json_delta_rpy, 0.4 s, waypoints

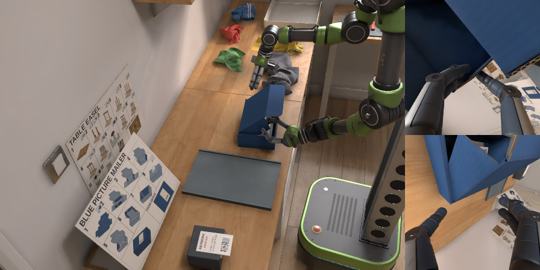R 551 -77 155, 12 71 -69, -28 69 67, 95, tips 0 -57 145, 12 55 147, -12 56 147. L 433 134 122, 99 -14 7, 15 74 -66, 12, tips 0 15 145, 12 -11 146, -12 -17 147. Base. Camera 138 1261 1221, 34 -64 -70, -92 -38 -10

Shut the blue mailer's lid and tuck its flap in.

{"right": {"position": {"x": 24.7, "y": 48.9, "z": -32.3}, "rotation": {"roll": 10.9, "pitch": -5.0, "yaw": 15.3}, "thumb": {"thumb_x": 0.0, "thumb_y": -0.6, "thumb_z": -0.1}, "index": {"index_x": 0.0, "index_y": -0.2, "index_z": -0.1}, "middle": {"middle_x": 0.0, "middle_y": -0.3, "middle_z": 0.0}}, "left": {"position": {"x": 0.3, "y": -0.6, "z": -0.6}, "rotation": {"roll": -0.2, "pitch": -0.1, "yaw": -0.1}, "grip": 0.00, "thumb": {"thumb_x": 0.0, "thumb_y": -4.6, "thumb_z": -1.6}, "index": {"index_x": 0.0, "index_y": 3.7, "index_z": -1.0}, "middle": {"middle_x": 0.0, "middle_y": 11.0, "middle_z": -3.9}}, "base": {"forward": 0.0, "left": 0.2, "turn_left": 0.0}}
